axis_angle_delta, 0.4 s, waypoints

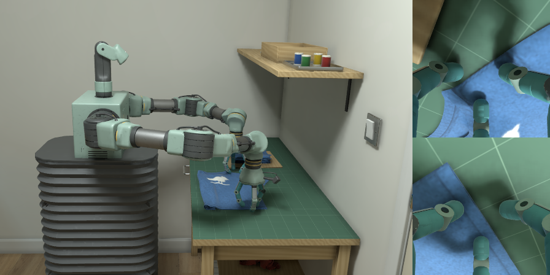R 579 -206 20, 0 0 -100, -85 -53 0, 42, tips 0 -29 147, 25 15 147, -25 15 147. L 570 158 20, 1 0 -100, 88 -47 1, 42, tips 0 29 147, 25 -15 147, -25 -15 147. Base. Camera 301 -1573 672, 7 96 -28, 100 -7 3

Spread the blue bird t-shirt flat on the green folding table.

right position: 0.0 0.0 -0.5; gripper: 4.2; thumb: 0.0 0.0 0.0; index: 0.0 0.0 0.0; middle: 0.0 0.0 0.0
left position: -0.1 0.0 -0.5; gripper: 4.2; thumb: 0.0 0.0 0.0; index: 0.0 0.0 0.0; middle: -0.1 -0.1 -0.1
base: 0.0 0.0 0.0
